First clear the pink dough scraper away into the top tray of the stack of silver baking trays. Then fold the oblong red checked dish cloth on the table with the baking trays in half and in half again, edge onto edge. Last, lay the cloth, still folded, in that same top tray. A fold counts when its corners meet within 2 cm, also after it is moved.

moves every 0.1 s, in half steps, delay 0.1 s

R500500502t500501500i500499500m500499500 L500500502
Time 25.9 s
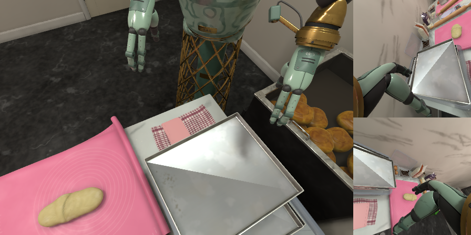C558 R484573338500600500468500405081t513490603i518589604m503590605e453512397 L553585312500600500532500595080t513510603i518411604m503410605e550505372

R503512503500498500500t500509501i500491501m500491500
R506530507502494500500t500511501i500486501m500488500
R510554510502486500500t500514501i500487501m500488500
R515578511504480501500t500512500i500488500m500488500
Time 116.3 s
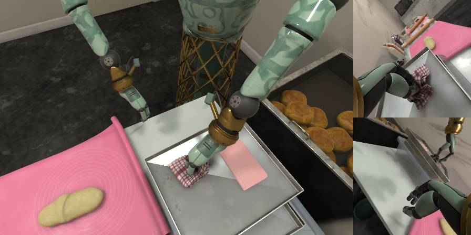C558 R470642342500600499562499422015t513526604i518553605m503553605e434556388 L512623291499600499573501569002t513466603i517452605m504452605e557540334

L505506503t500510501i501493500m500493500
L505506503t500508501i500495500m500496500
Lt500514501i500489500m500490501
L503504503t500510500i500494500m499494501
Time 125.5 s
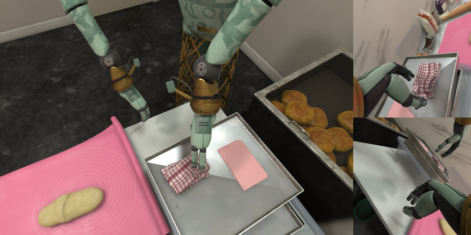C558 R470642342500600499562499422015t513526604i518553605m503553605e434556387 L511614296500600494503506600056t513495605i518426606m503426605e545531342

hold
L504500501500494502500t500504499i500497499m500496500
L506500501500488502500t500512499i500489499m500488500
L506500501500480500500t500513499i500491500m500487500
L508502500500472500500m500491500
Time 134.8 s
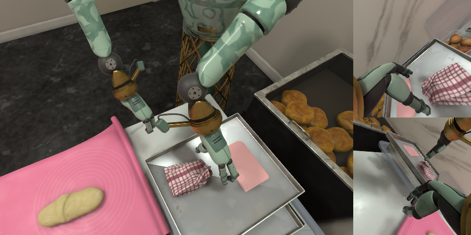C558 R477629324500600500562500422015t513526604i518553605m503553605e448543374 L520614288500600499437501577080t512508604i518413605m503413605e544542338

L514440524
R503498503 L522432542
L531436563
L535446572
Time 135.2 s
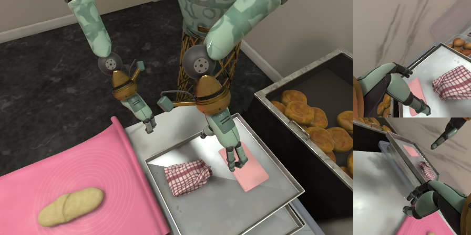C558 R477629324500600500562500422015t513526604i518553605m503553605e448543374 L523601294500600499437501577080t512508604i518413605m503413605e548531341

L532460560
L522474542
L511490522
L506498507
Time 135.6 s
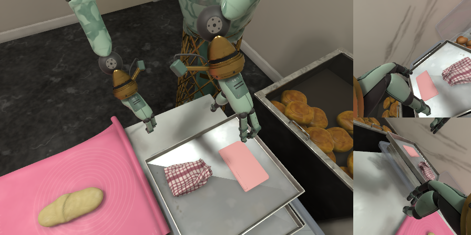C558 R478628324500600500562500422015t513526604i518553605m503553605e448543374 L528593305500600499437501577080t512508604i518413605m503413605e554519347

hold
hold
hold
hold
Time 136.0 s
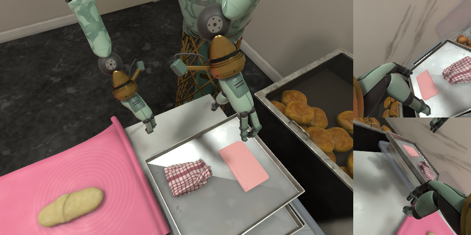C558 R477629324500600500562500422015t513526604i518553605m503553605e448543374 L528593305500600499437501577080t512508604i518413605m503413605e555518347

hold
hold
hold
hold
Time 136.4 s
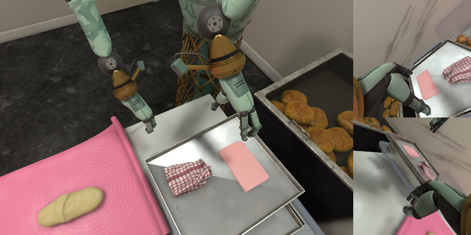C558 R477628324500600500562500422015t513526604i518553605m503553605e448543374 L528593305500600499437501577080t512508604i518413605m503413605e555518347

hold
hold
hold
hold
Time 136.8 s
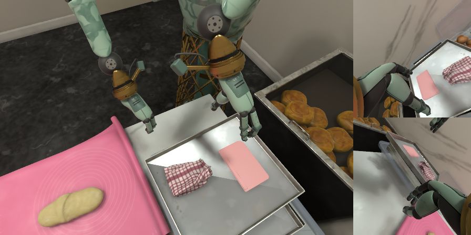C558 R477629324500600500562500422015t513526604i518553605m503553605e448543374 L528593305500600499437501577080t512508604i518413605m503413605e555518347

done
